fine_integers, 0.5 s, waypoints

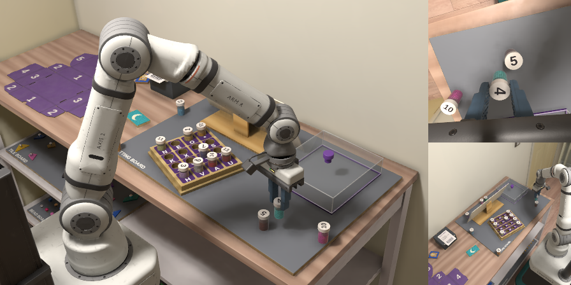R 405 -284 103, 0 0 -100, 17 99 0, 28. Base. Camera -397 -885 996, 57 58 -58, 68 -73 -5
40521,-28353,10343,2633,31290,53,2771,0,0,0

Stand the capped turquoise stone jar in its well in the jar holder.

45572,-14844,14214,2606,31305,60,2279,23,0,0
